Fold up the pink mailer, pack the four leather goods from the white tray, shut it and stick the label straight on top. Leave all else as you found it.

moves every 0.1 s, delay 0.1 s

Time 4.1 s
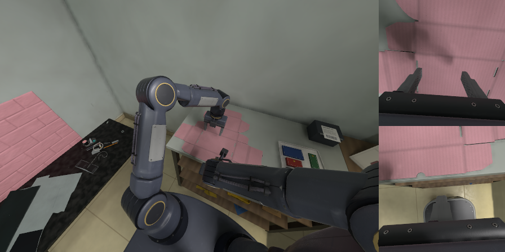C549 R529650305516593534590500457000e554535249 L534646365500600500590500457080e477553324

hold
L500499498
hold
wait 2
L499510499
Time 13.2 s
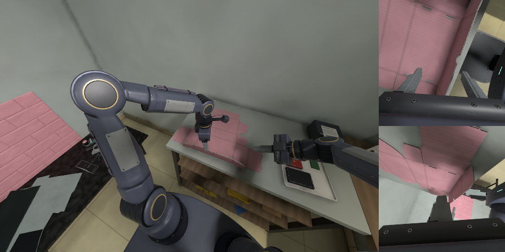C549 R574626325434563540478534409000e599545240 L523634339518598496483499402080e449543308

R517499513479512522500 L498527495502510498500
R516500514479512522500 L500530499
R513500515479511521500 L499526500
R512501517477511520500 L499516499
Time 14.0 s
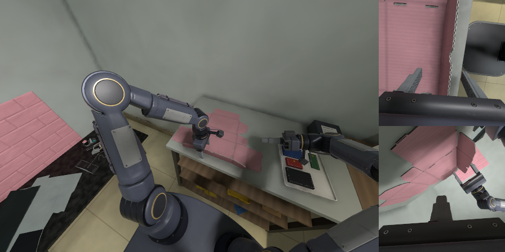C549 R588627339413537534451448430000e610562260 L521648335521598495460504408080e450545313

R506506523474508518500 L500500500
R506506523474507518500
R506505523474506518500
R506506522474505518500
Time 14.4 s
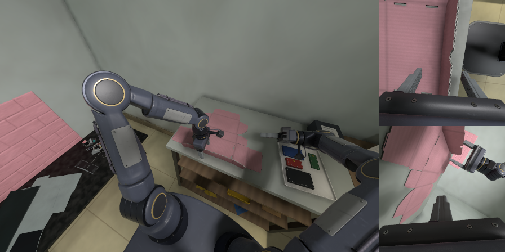C549 R591629348409525531463416461000e613573271 L521648335521598495460504408080e450545313

R505505520476504516500
R503503512485503510500
hold
hold
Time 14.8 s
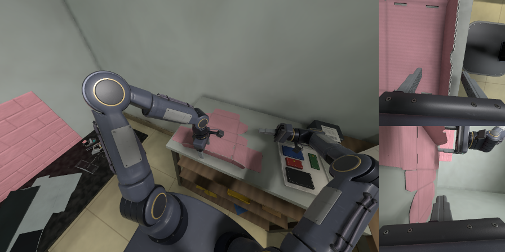C549 R593632356406515530482402492000e614585279 L521648335521598495460504408080e450545313

hold
R500499500500500500540 L499500500500500500460
R500499500500500500540 L499500500500500500460
R499500499500500500540 L499499500500500500460
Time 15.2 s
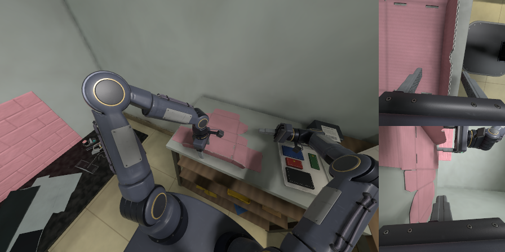C549 R593631357406515530482402493000e614585279 L521648335521598495460504408080e450545313

R499500499500500500540 L499499500
R499499499500500499540 L499499500500500500460
R499499499500500499535 L500500500500500500460
L500500499500500500460
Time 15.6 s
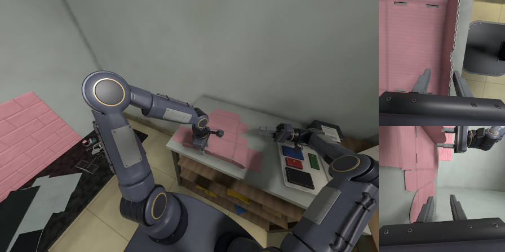C549 R593632357406515530482402493039e614585279 L521648336521598495460504408040e450545313

hold
L499499499
hold
hold
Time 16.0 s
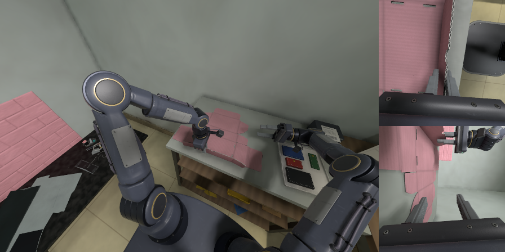C549 R593632357406516530481402493060e614585279 L521648336521598495460504409006e450546313

hold
L499495500498500500500
L499489501496500500500
L499480502494500499500
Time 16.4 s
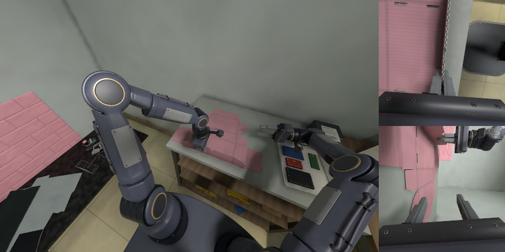C549 R593632357406516530481402493060e614585279 L521648336520598494460503409002e449546313

L499475503493500498500
L498471504491500498500
L497470506490501498500
L496472507491501498500
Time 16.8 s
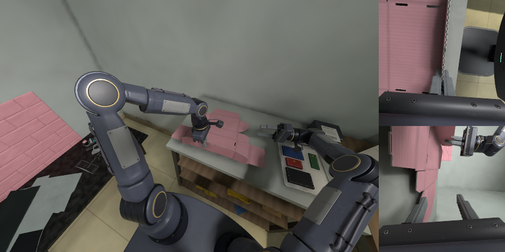C549 R593631357406516530481402493060e614585279 L520638337522596484460494409002e447545312

L496475507492501498500
L497483505494500499500
L498489503496500500500
L499495501498500500500
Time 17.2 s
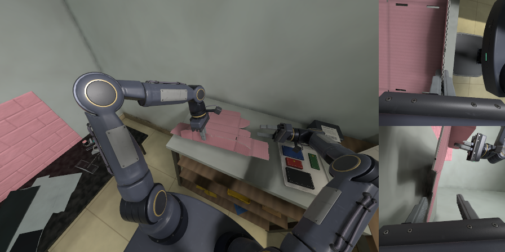C549 R593631357406516530481402493060e614585279 L519628340524593473458484411002e445546312

hold
hold
hold
R487508503498496501500
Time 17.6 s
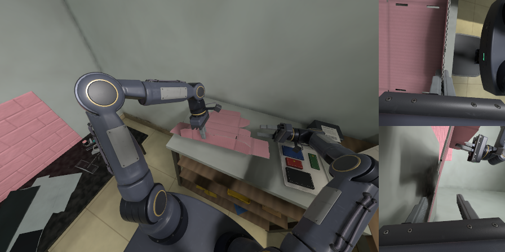C549 R593631356406516530481402493060e614585279 L519627341524593471458483411002e445546313

R474516507496491502500
R465516510496488501500
R466509510497488500500 L499499499
R465505510498488499500
